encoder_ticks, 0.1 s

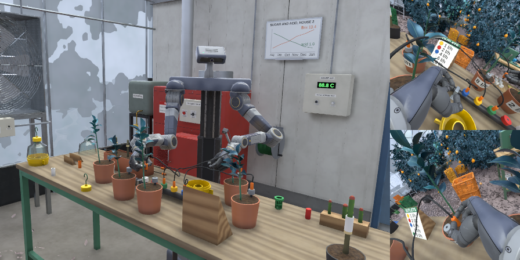R joints 0 37 17 62 43 -46 16, 721 -166 184, 42 80 -43, 89 -46 0, 2, tips 19 34 106, 19 57 108, 7 45 62, -10 43 55, -22 42 51. L joints 60 49 -93 93 42 -26 76, 581 100 172, 25 -80 -55, -95 -30 0, 13, tips 17 -27 107, 17 -67 108, 7 -44 74, -10 -40 66, -21 -39 59. Torso joints 687. Base. Camera 2078 326 624, -97 -19 -18, -20 98 3
2048,2466,2242,2749,2536,1526,2232,2,19,34,106,19,57,108,7,45,62,-10,43,55,-22,42,51,2736,2607,991,3108,2529,1754,2915,13,17,-27,107,17,-67,108,7,-44,74,-10,-40,66,-21,-39,59,687,0,0,2048

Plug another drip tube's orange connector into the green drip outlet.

2048,2466,2242,2750,2536,1526,2232,0,20,46,101,21,45,101,7,45,62,-10,44,56,-21,42,51,2736,2606,991,3108,2528,1753,2915,13,17,-27,107,17,-68,108,7,-44,74,-10,-40,66,-21,-39,59,687,0,0,2048
